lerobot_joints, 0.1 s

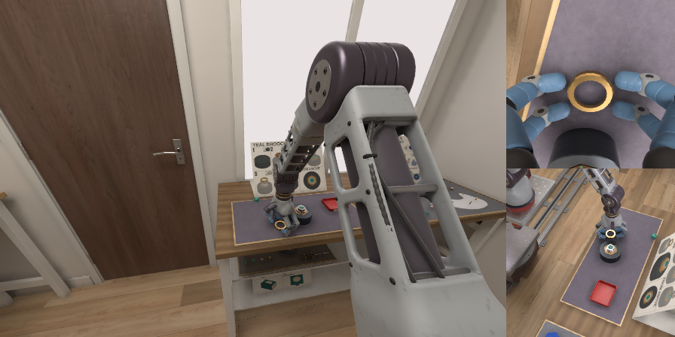R joints 3 34 108 0 38 -30, 840 -24 811, -1 0 -100, 89 46 0, 48, tips 18 -32 131, 18 32 131, -18 32 130, -18 -32 131. Torso joints 328. Camera 329 175 1332, 89 -14 -43, -16 -99 0
{"j1.pos": 2.6, "j2.pos": 34.4, "j3.pos": 108.0, "j4.pos": 0.0, "j5.pos": 37.9, "j6.pos": -30.1, "grip.pos": 38, "thumb_x.pos": 18.3, "thumb_y.pos": -31.9, "thumb_z.pos": 130.7, "index_x.pos": 18.4, "index_y.pos": 32.2, "index_z.pos": 130.7, "middle_x.pos": -18.4, "middle_y.pos": 31.8, "middle_z.pos": 130.2, "ring_x.pos": -18.4, "ring_y.pos": -32.0, "ring_z.pos": 130.6, "t1.pos": 327.6}

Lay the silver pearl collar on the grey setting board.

{"j1.pos": 2.6, "j2.pos": 32.7, "j3.pos": 107.6, "j4.pos": 0.0, "j5.pos": 39.9, "j6.pos": -30.1, "grip.pos": 38, "thumb_x.pos": 18.3, "thumb_y.pos": -31.8, "thumb_z.pos": 130.7, "index_x.pos": 18.4, "index_y.pos": 32.5, "index_z.pos": 130.6, "middle_x.pos": -18.4, "middle_y.pos": 31.9, "middle_z.pos": 130.2, "ring_x.pos": -18.4, "ring_y.pos": -32.4, "ring_z.pos": 130.5, "t1.pos": 327.7}
